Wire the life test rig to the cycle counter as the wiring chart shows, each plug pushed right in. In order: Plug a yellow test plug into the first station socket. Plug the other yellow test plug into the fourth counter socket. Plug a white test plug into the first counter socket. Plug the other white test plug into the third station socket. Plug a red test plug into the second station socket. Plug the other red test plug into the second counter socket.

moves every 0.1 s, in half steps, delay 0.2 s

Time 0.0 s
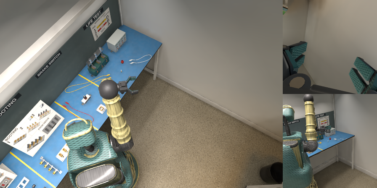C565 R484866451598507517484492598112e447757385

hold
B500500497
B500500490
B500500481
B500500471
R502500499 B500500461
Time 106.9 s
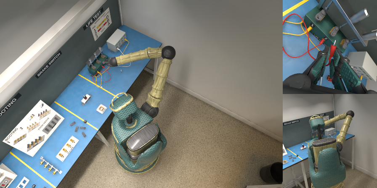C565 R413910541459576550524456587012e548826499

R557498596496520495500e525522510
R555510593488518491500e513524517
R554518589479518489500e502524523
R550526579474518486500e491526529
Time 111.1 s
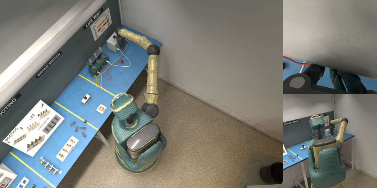C565 R440942614501600499554500584012e520860531

R496498501
R499498498
R501498497e517504500
R501498497
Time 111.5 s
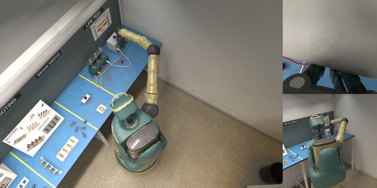C565 R440942614501600499554500584012e521859530

hold
R502496499
hold
R504496499500500500518
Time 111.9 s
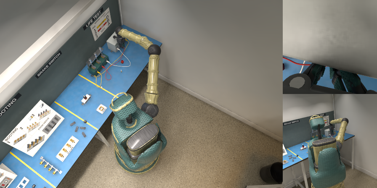C565 R440942614500600500554500584012e523860530

hold
R501498497
R497500497
R497496499
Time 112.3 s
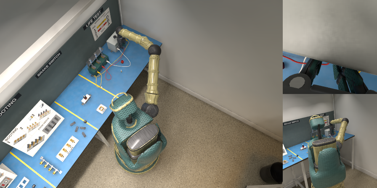C565 R441942614500600500554500584030e523860530

R501474497503500501500
R508448493504500505500
R525426480509500514500
R544418469515500522520e620472460
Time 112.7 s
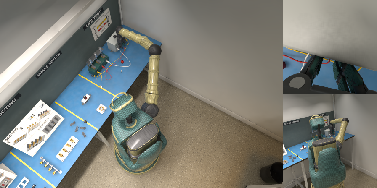C565 R441939614499600501554499584030e524858530

R566422459517500528500e655488452
R574434452517500530527e667506445
R575440449518500532500
R574438447517500530510
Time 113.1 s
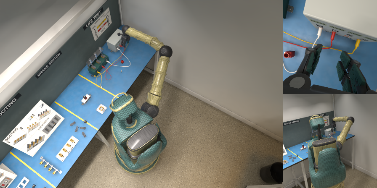C565 R452923607483598512555499584054e547853522

R573440450516500526500
R566446454515500522511e625576452
R552456462510498516500e593580470
R540470475e555564486
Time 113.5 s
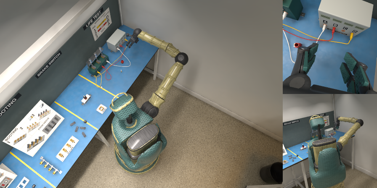C565 R468910596463589525555499584073e580860509

R519484489498500501500e522534496
hold
R495498498499500498500
R496498495
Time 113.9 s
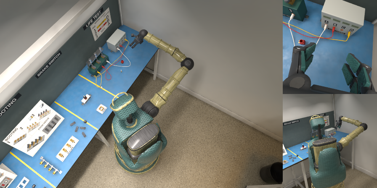C565 R476905592457586528554500584080e595874504

hold
R500500500
hold
hold
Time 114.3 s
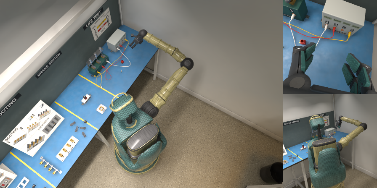C565 R475904591458586528554500584080e594874504

hold
hold
hold
hold
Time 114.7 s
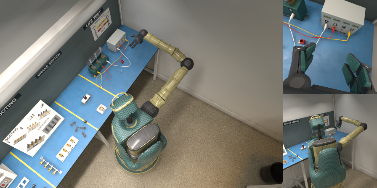C565 R475904591458587527554500584080e594874504

hold
hold
hold
hold
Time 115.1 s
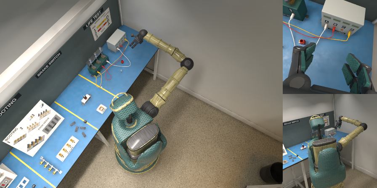C565 R475905591458587527554500584080e594874504

hold
hold
hold
hold
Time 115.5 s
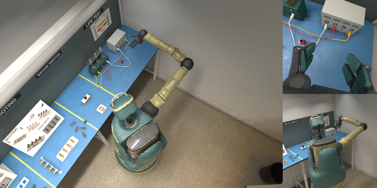C565 R475904591458587527554500584080e594874504

done
